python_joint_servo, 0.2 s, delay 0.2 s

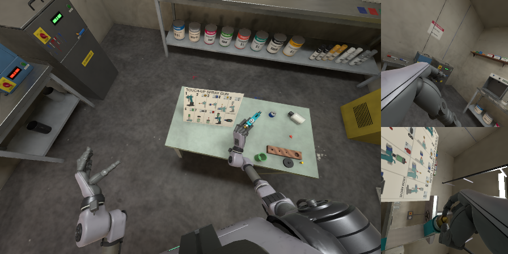R joints -13 15 57 -139 -70 107, 385 -442 198, 46 -89 2, 69 37 63, 6, tips 13 31 108, 22 60 110, 5 45 63, -12 43 56, -28 40 51. L joints -40 23 139 -36 -25 121, 384 287 452, 78 -52 -36, -61 -77 -22, 96, tips 15 12 123, 26 -105 124, 5 -106 125, -16 -106 122, -40 -102 103. Torso joints 711. Base. Head -18 69. Camera 214 -17 958, 34 -11 -93, -31 -95 0
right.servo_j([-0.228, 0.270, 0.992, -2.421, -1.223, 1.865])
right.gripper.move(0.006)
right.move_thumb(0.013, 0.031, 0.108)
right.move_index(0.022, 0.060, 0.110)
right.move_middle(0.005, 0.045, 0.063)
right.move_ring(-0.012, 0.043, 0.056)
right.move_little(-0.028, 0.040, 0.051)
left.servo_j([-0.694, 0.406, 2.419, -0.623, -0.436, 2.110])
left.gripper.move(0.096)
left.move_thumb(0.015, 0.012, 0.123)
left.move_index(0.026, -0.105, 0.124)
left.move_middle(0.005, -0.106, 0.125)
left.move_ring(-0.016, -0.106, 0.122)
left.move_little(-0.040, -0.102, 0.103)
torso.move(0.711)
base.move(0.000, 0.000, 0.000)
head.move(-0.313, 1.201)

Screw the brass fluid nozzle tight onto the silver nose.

right.servo_j([-0.224, 0.270, 0.982, -2.422, -1.235, 1.870])
right.gripper.move(0.009)
right.move_thumb(0.012, 0.029, 0.108)
right.move_index(0.022, 0.061, 0.110)
right.move_little(-0.027, 0.040, 0.051)
left.servo_j([-0.694, 0.404, 2.419, -0.620, -0.435, 2.106])
head.move(-0.311, 1.200)
